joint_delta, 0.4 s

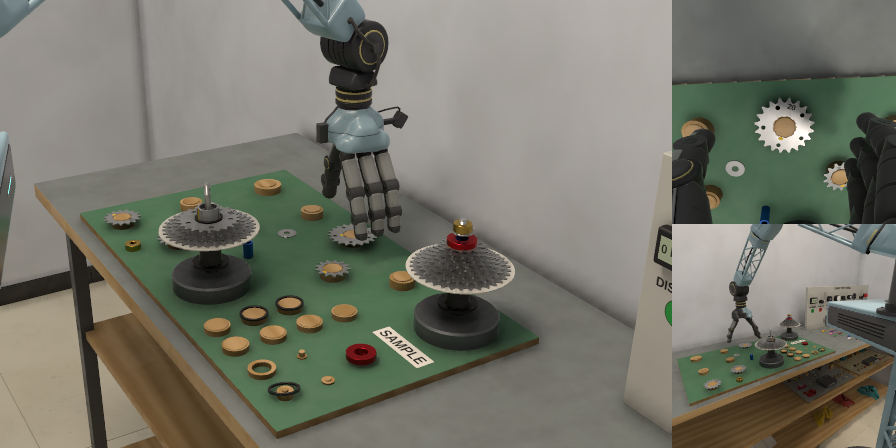R joints -44 58 -12 80 13 44 106, 687 470 83, 0 -2 -100, 22 -98 2, 152, tips 0 -90 176, 30 88 178, 0 87 179, -30 87 181. Torso joints 601. Camera 300 -976 740, 22 88 -42, 97 -24 1

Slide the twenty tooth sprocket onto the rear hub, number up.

R502515502495502490498471t500515500i500483500m500483499r500487497
